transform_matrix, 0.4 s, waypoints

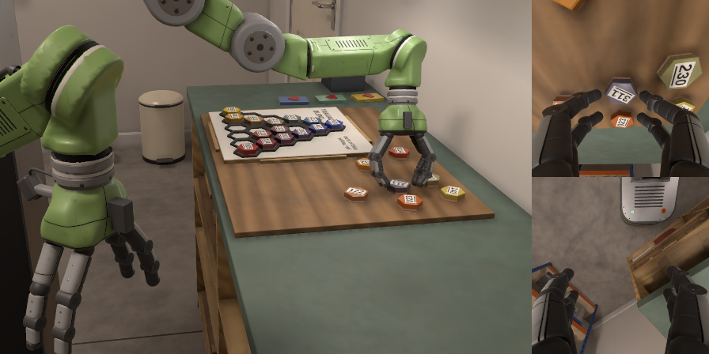R 392 -237 148, 0 0 -100, 0 100 0, 126, tips 18 -74 147, 18 74 147, -18 74 147, -18 -74 147. L 533 491 42, 16 -31 -94, 88 48 0, 52, tips 18 34 147, 18 -35 146, -18 -34 147, -18 34 147. Base. Camera 811 -674 554, -41 82 -40, 89 45 2
right matrix: -1.000 0.000 -0.002 0.392 0.000 1.000 -0.001 -0.237 0.002 -0.001 -1.000 0.148; gripper: 0.126; thumb: 0.018 -0.074 0.147; index: 0.018 0.074 0.147; middle: -0.018 0.074 0.147; ring: -0.018 -0.074 0.147
left matrix: -0.455 0.875 0.165 0.533 0.820 0.484 -0.305 0.491 -0.347 -0.004 -0.938 0.042; gripper: 0.052; thumb: 0.018 0.034 0.147; index: 0.018 -0.035 0.146; middle: -0.018 -0.034 0.147; ring: -0.018 0.034 0.147
base: 0.000 0.000 0.000

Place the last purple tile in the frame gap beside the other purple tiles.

right matrix: -1.000 0.000 0.000 0.393 0.000 1.000 -0.001 -0.237 0.000 -0.001 -1.000 0.147
left matrix: -0.451 0.876 0.168 0.534 0.822 0.482 -0.305 0.491 -0.348 0.001 -0.937 0.035; gripper: 0.042; thumb: 0.018 0.029 0.147; index: 0.018 -0.030 0.146; middle: -0.018 -0.029 0.147; ring: -0.018 0.029 0.147
